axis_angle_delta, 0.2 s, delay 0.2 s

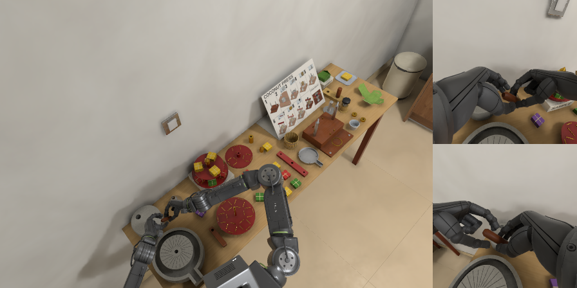R 553 -16 1010, 1 75 -67, 100 -1 0, 11, tips 12 25 104, 20 48 106, 5 49 105, -8 36 47, -18 35 42. L 550 8 1027, 8 -72 -69, -100 -5 -6, 28, tips 13 -19 104, 20 -59 105, 5 -60 105, -8 -34 56, -18 -33 50. Base. Camera -59 49 2257, 49 -31 -81, -65 -75 -11

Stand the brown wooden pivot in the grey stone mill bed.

right position: 0.0 0.0 0.0; gripper: 0.0; thumb: 0.1 1.4 -0.4; index: -0.2 -0.7 -0.3; middle: 0.0 -0.5 -0.2; ring: 0.0 0.0 0.0; little: 0.0 0.0 0.0
left gripper: 1.6; thumb: 0.0 -0.6 0.0; index: 0.0 0.6 0.0; middle: 0.0 0.6 0.0; ring: 0.0 0.0 0.0; little: 0.0 0.0 0.1
base: 0.0 0.0 0.0
